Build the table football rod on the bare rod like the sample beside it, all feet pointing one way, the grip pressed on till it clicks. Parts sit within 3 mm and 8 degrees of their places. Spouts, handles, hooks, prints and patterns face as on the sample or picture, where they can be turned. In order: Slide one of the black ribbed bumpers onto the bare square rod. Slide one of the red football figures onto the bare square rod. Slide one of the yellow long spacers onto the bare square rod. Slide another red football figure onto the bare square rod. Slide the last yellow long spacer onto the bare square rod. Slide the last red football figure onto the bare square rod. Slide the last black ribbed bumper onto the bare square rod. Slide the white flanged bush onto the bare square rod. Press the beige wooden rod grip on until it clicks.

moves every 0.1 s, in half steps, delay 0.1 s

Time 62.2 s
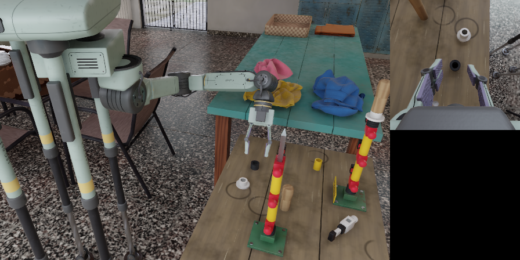C531 R552660476485582445403500526055e482627550

R497522484
R496526483
R496524485
R497520487499500498460
R498512491499500498460
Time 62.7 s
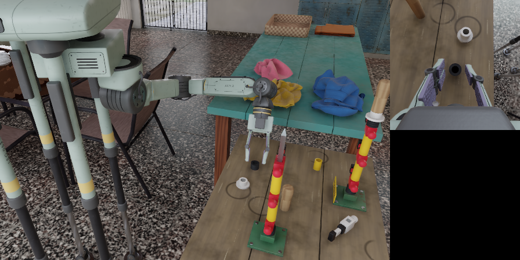C531 R551666472485582445403500526044e482631549

R499506496500500500460
R499502498500500500465
hold
hold
hold
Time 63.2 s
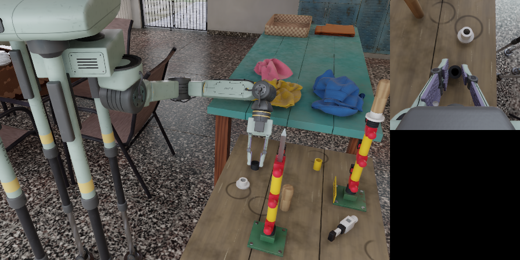C531 R550667471486582445403501526028e481632549

hold
R500488500
R500474497
R500452487e515468503
R499434474
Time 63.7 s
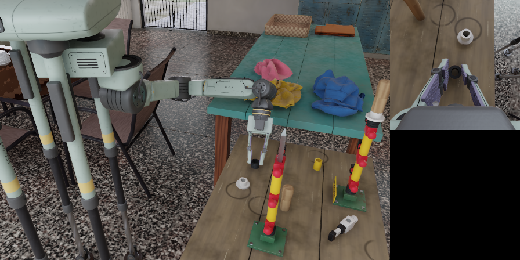C531 R550663471486582445403501526027e483629549

R498424460
R497422450
R498420444e541454487
R497420440e541452484
R496418436e545452478
